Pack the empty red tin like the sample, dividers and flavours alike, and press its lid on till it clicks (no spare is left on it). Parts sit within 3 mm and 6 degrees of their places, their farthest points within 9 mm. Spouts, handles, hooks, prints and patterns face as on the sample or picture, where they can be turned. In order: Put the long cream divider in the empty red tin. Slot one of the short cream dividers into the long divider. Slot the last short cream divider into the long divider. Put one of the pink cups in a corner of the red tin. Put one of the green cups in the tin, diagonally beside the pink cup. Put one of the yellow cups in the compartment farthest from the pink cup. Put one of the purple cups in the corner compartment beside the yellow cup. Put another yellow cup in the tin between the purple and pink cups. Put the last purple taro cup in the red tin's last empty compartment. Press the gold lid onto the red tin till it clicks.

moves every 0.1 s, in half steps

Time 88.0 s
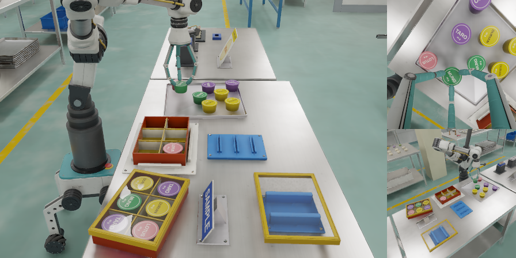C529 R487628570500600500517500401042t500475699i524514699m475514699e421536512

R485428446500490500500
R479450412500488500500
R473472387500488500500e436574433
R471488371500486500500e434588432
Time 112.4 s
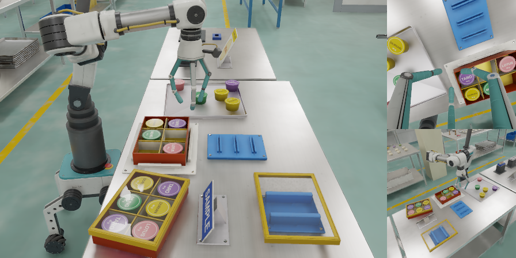C529 R499622515499600499419499442056t500465700i529517700m470517699e411562494

R582496582502546498500
R585498583502546498500
R585498583502546498500
R585498583500546498500
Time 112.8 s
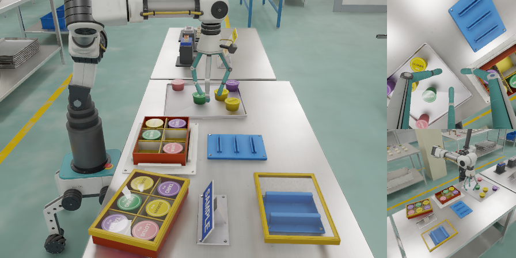C529 R512622527499600500407499463056t500465700i530517700m470517699e425550504

R582498582502546498500
R577500576502542498500
R572502571502538498500
R563508561500526498500
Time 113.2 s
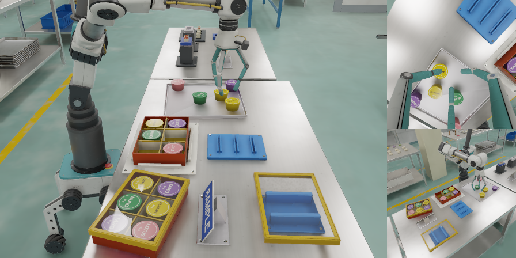C529 R528623541499600500400499490056t500465700i530517700m470517699e440542516

R551514552500516498500
R532520533
R515520518
R501514506
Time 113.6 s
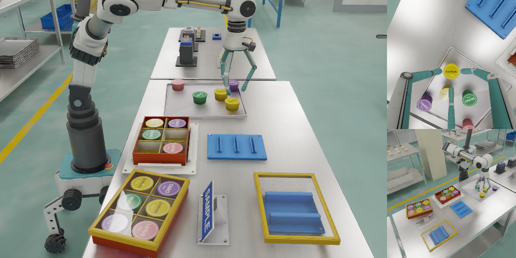C529 R533626546499600500400499495056t500465700i530517700m470517699e447541522

hold
hold
hold
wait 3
R498504500
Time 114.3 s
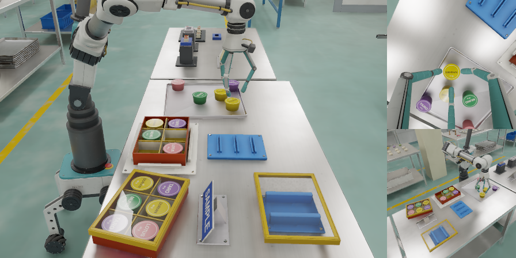C529 R533627547500600500400500495056t500465700i530517700m470517699e447542521

R498514500
R500530500
R500540500
R500536500
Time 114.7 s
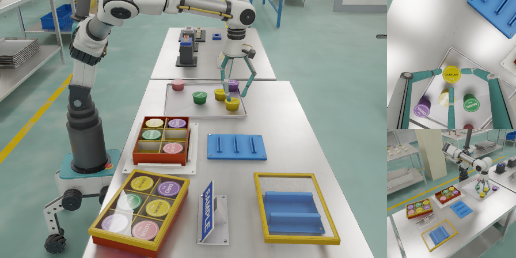C529 R534632546500600500400500495056t500465700i530517700m470517699e448543521

R498526500
R496514503
hold
hold
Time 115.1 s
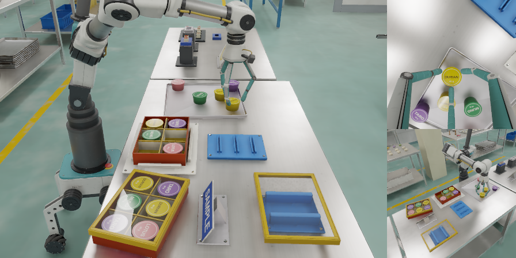C529 R534635546500600500400500495056t500465700i530517700m470517699e449544520

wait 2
Rt500506500i495497500m504498500
hold
Rt500506500i495497500m504498500
Rt500502499i498498499
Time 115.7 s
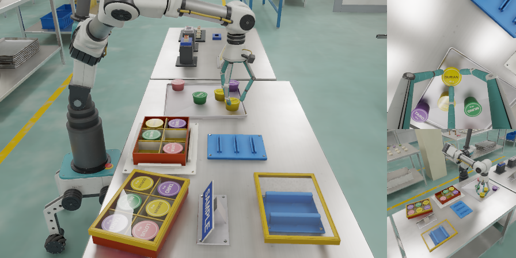C529 R534635546500600500400500495049t500470700i527516700m473516700e449544520

Rt500506498i492495497m507496498
Rt500507498i490494497m509495498
Rt500507499i490495498m509495498
Rt500507499i490495498m509495498
Rt500508498i489494497m511494497
Rt500509498i487493497m512493497
Rm513493497
hold
R498498502
R498490502
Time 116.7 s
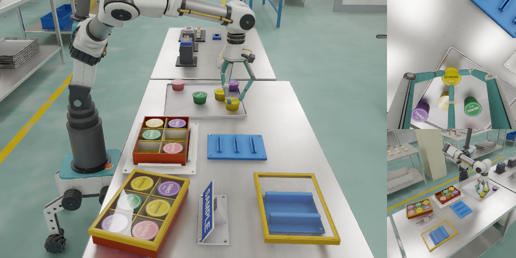C529 R534635546500600500400500495042t500474699i524513699m476514699e449544520

R498476502
R496452503500496498500
R494430499500492498500
R484420486500484498500
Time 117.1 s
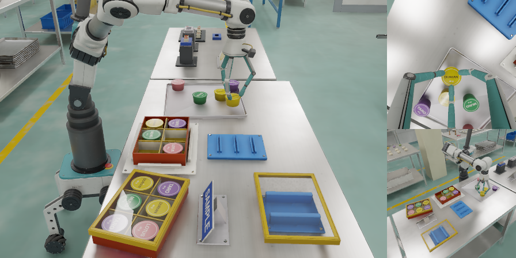C529 R534629546500600500400500493042t500474699i524514699m476514699e447543521

R470422468500476500500
R452444441500466500500
R434466420500460500500
R421484403500458500500
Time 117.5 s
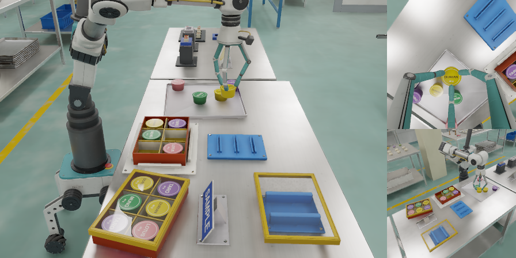C529 R529619540501600500402501479042t500474699i524514699m476514699e439543515

R416492398500456502500
R414496397498456502500
R416496396498454502500
R416494396498454500500
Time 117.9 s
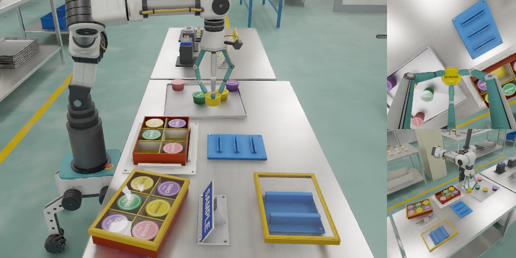C529 R513618520501600501413501451042t500474699i524514699m476514699e424552502

R416494396498454500500
R414496399498456500500e430566455
R417496400498456502500e430540471
R419496404498458502500e427508488
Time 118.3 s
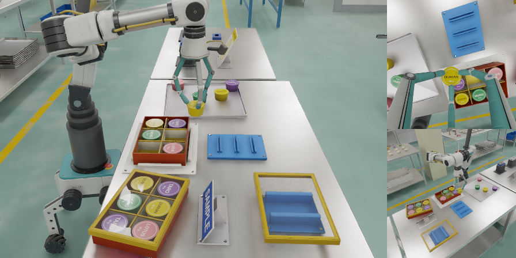C529 R501618504501600501426502432042t500474699i524514699m476514699e410563494

R424496409498460502500e432498495
R432508422498468500500
R445522436498476500500
R465542459
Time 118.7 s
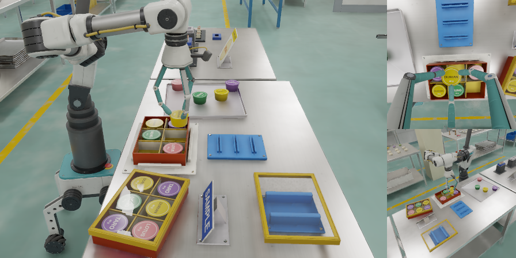C529 R488619488501600501444501417042t500474699i524513699m476514699e398564493

R480554479498494502500
R491552495
R498540500
R498526502
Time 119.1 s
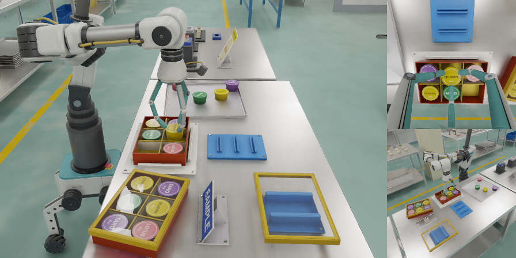C529 R485628485500600500447500415042t500474699i524513699m476514699e396566492

R498518502
hold
hold
hold
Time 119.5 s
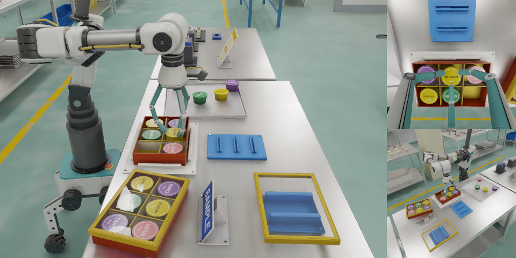C529 R485631485500600500447500415042t500474699i524513699m476514699e396567491

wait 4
R498500500
R498504500
R500508500500498498500
R500508502i487493496
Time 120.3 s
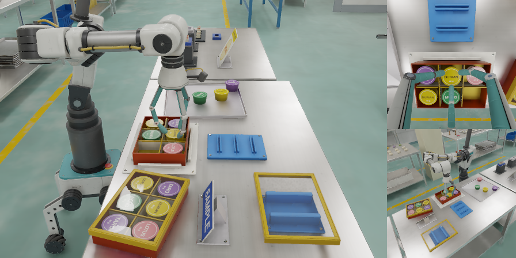C529 R485632485500600500447500415042t500474699i524513699m476514699e396567491

R498506502t500506498i491495497m509495497
Rt500499500i498499499m502499499
Rt500495501i503502500m498501500
Rt500495501i504503500m497502500
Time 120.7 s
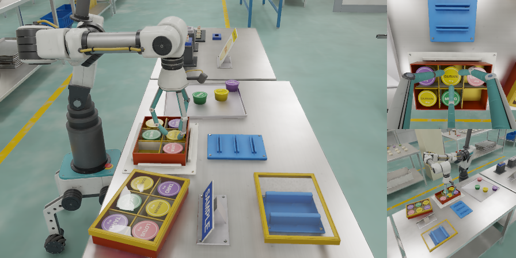C529 R485633485501600500447501415045t500471699i525514699m475514699e395568491

R498496502t500496501i504503501
hold
hold
Ri500499500
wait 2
R498486502
R499472504t500497500i502502500m498502501
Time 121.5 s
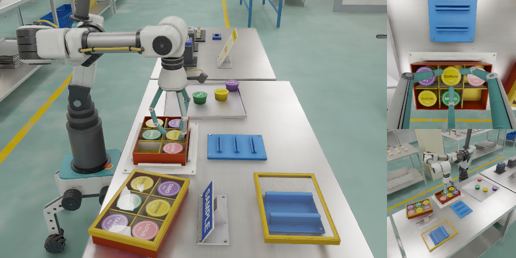C529 R486633485501600500447500415051t500468700i528516700m473516699e395568491

R502452514500502500500
R508440527500504500500m498501500
R524446557500510500500
R538462585500518500500
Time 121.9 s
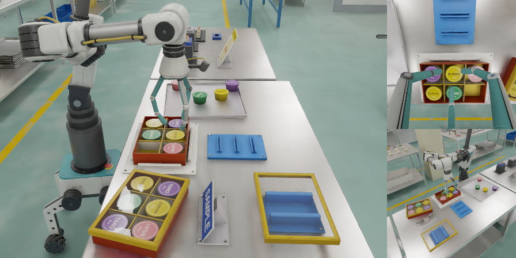C529 R487624488501600500445500416056t500466700i530517700m471517699e398566492

R550480609500526500500
R556490620500532500500
R559496626500536500500
R560498628500536500500
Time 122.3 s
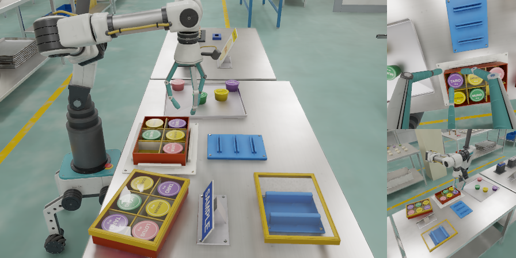C529 R497622507500600499432499427056t500466700i530517700m471517699e409562494

R560498630502536498500
R560496630502536498500
R560498630502536498500
R560498630502536498500
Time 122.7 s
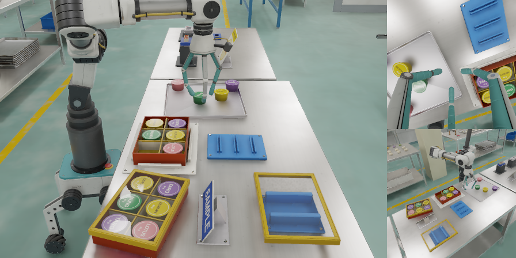C529 R508622529500600499418499443056t500466700i530517700m471517699e422550503

R560498628502536498500
R560496628502538498500
R560496628502538498500
R560498628502536498500e586470579
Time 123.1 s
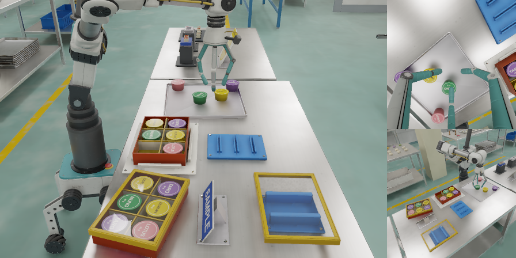C529 R519622551500600499407499462056t500466700i530517700m471517699e436539517

R560498628502536498500e590496568
R560498628502536498500e596520555
R557500624502534500500e598536551
R554502617502528500500e595544549
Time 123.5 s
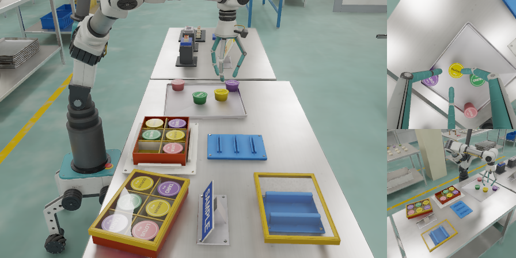C529 R528622570500600499402500480056t500466700i530517700m471517699e452539528

R545508602502518500500e584548541
R538514581502510498500e570548531
R523520551e547540517
R508522525e527528506
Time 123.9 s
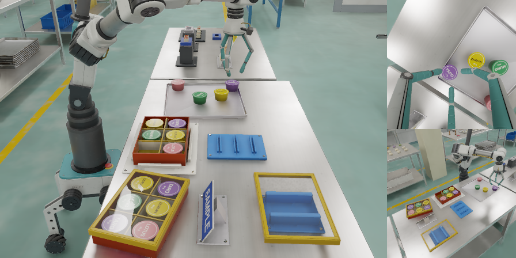C529 R537625587500600500400500491056t500466700i530517700m471517699e464546535

hold
hold
hold
hold
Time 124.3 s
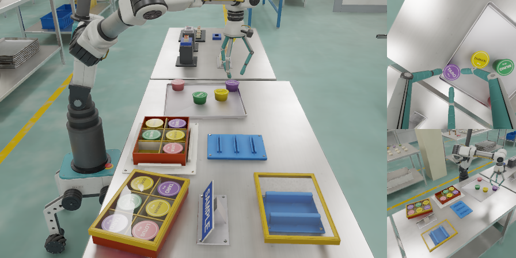C529 R537627588500600500400500491056t500466700i530517700m471517699e465547534

hold
R498498502
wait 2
R498506500
R496514501
R496530501
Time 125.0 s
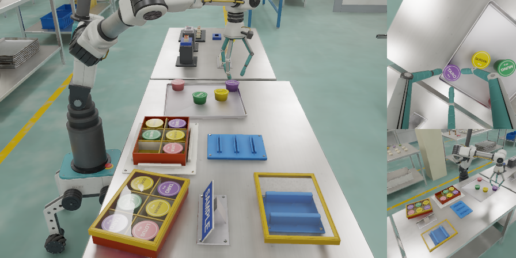C529 R537629588500600500400500491056t500466700i530517700m471517699e465548534

R496538503
R498536502
R498526502
R498514502500500500500
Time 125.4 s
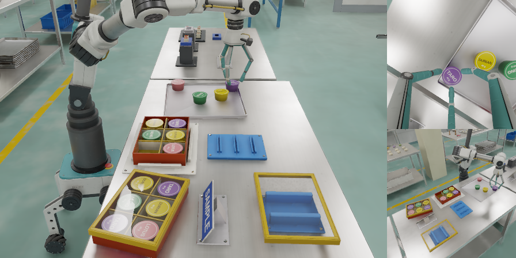C529 R537635588500600500400500491056t500466700i530517700m471517699e466549534

hold
hold
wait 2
Rt500506500i495497500m504498500
hold
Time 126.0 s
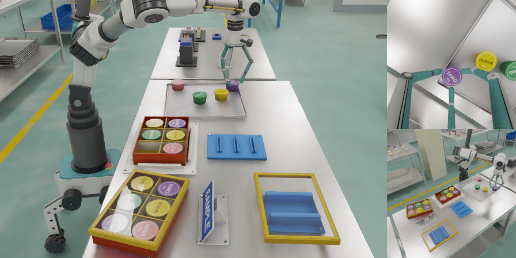C529 R537635588500600500400500491054t500467700i529517700m471517699e466550534

Rt500506500m504498500
Rt500502499m501499500
Rt500506498i492495498m507496498
Rt500508498i490494497m509495498
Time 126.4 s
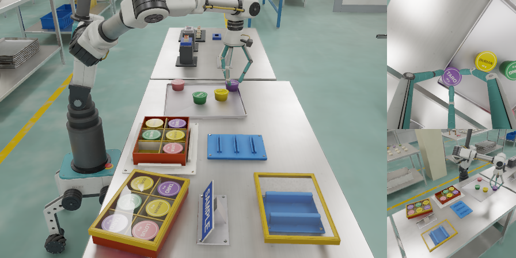C529 R537635588500600500400500491048t500471699i527516700m474515699e466550534

Rm509495498
Rt500506499i491495498m508495498
Rt500507499i490494498m510494498
Rt500508498i488493497m511493497
Rt500509498i487492497m513493497
R498500500i487492496
R498498500
R498488500
R498474500
R496448501500498500500
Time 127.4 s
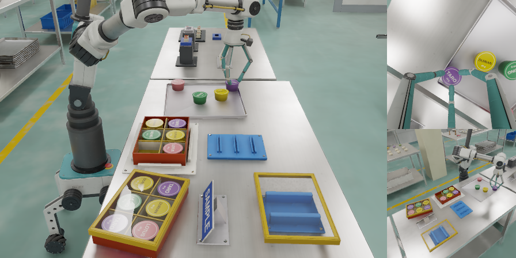C529 R537634588500600500400500491042t500474699i524514699m476514699e466549534

R494426499500492500500
R485418482498484500500e482488489
R473426460498476500500
R458448432500468500500
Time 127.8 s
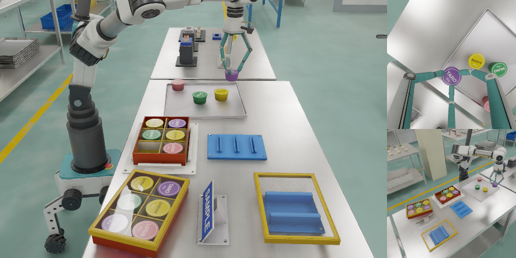C529 R536623586500600500401500485042t500474699i524514699m476514699e463546532

R447470411500460500500
R441486400500456500500
R436494397500454500500
R436498395500452500500
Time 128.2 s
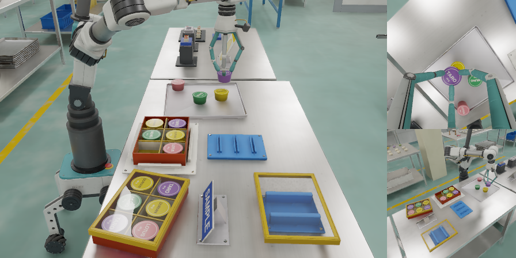C529 R526618569500600500408500460042t500474699i524514699m476514699e452549518

R436498395498452500500
R436496395498452500500e437560423
R436496397498452502500e440566429
R436496397498452502500e440574433
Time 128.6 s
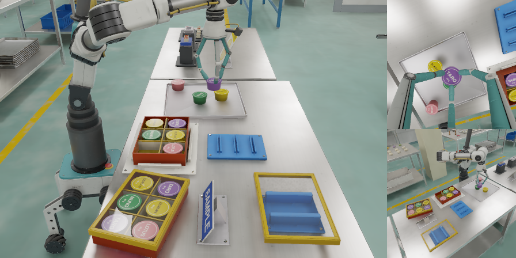C529 R516618551501600500423501436042t500474699i524514699m476514699e440559504

R438496397498452502500
R436496397498452500500
R436496397498452500500
R436496395498452500500
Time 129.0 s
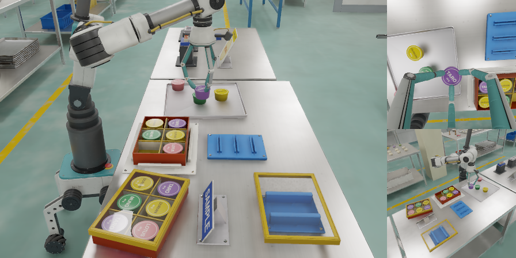C529 R506618535501600500442500419042t500474699i524514699m476514699e428572494

R439496401498454502500
R450496419498462502500e460560476
R462496439498472502500e465532485
R471494456498478500500e464502492
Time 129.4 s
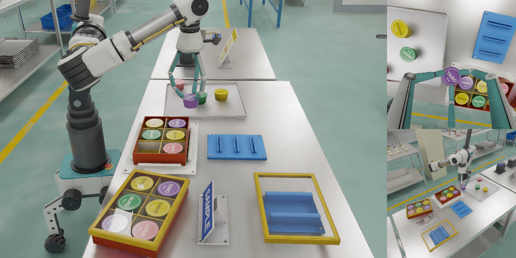C529 R496618517500600500466500406042t500474699i524514699m476514699e421584489

R473496462498482500500e466498493
R475496461500482500500e465496494
R473496458500480500500e465498494
R470496452500478500500e457490495
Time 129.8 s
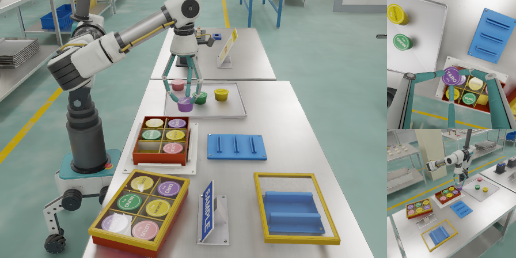C529 R493618512500600500475500403042t500474699i524514699m476514699e415584488

R467496449498476500500e443474497
R462496441498474500500e434454503
R454496429498468500500e416434510
R445496412500460500500e408418519
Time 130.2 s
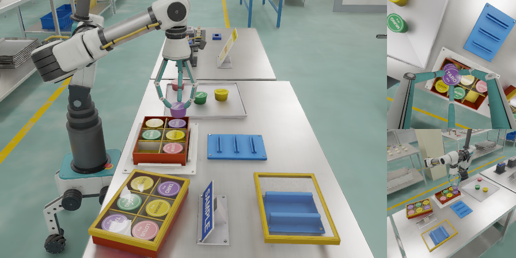C529 R487618502500600500490500401042t500474699i524514699m476514699e403577489

R439494401500456500500e407412527
R436494395500454500500e423432527
R436494395500454500500e442466518
R439498399500458500500
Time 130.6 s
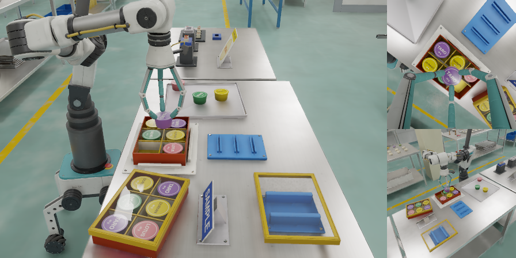C529 R476617483500600500518500402042t500474699i524514699m476514699e389564493

R445508410500468500500
R453522425498478500500
R470540450498488500500
R483554472498494500500
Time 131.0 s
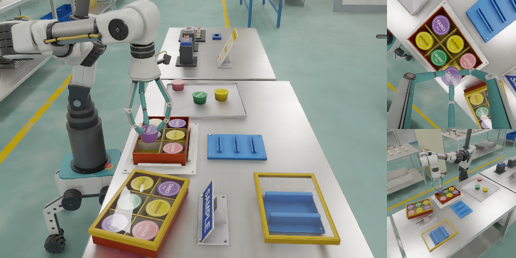C529 R468621469500600500533500406042t500474699i524514699m476514699e383566493

R492552491
R496542501
R496526503
R497518505
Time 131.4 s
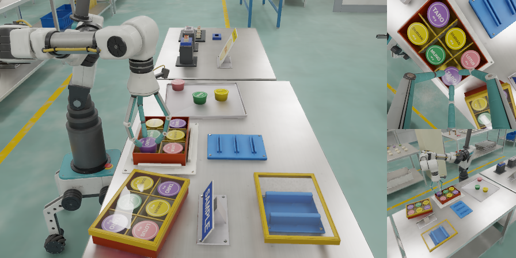C529 R467629468500600500534500406042t500474699i524514699m476514699e381568493

hold
hold
R498498502
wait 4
R498500502
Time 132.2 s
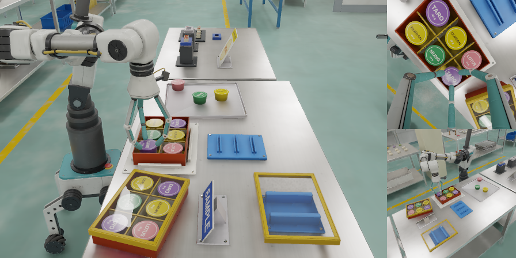C529 R467631468500600500534500406042t500474699i524514699m476514699e381568493

R498506502
R498510502500502500500
R496510503m512493496
Rt500506499i491495498m509495498
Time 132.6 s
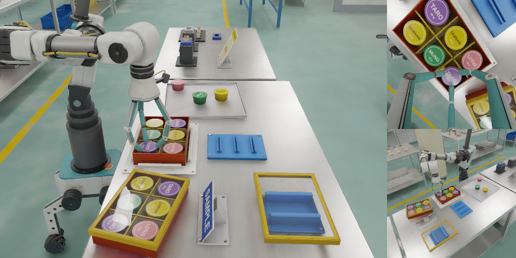C529 R467632468500600500534500406042t500474699i524514699m476514699e381568493

R498500502500502498500t500499500i498499499m502499499
Rt500495500i502502500m497501500
Rt500494501i503502501m496502501
Ri504502501m496502501
